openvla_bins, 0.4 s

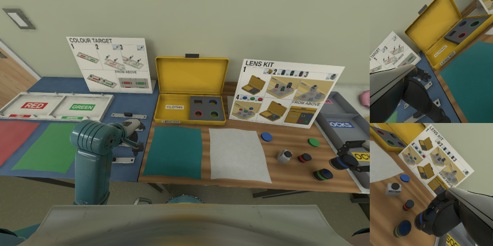R 576 132 433, 1 58 82, 1 -82 58, 35, tips 15 23 124, 21 72 125, 4 74 125. L -184 66 497, 0 61 80, 0 80 -61, 96, tips 15 12 123, 21 -106 124, 4 -106 125. Base. Head 0 55. Camera 558, 0 -57 -82

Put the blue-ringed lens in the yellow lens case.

66 92 145 127 130 129 56 128 128 128 128 128 128 128 128 128 128 128 128 128 128 128 255 128 128 128 128 128 128 128 128 128 128 128 128 128 128
